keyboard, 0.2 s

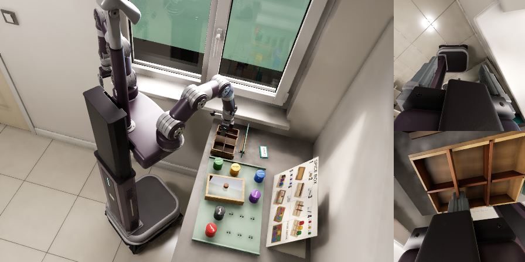R 293 1495 1208, -2 100 0, -25 0 -97, 4. L -387 1348 1419, 0 100 0, 87 0 49, 94. Base. Camera 1544, 7 77 63, 100 -9 0

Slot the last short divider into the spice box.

R> a2 f5 l1 x4
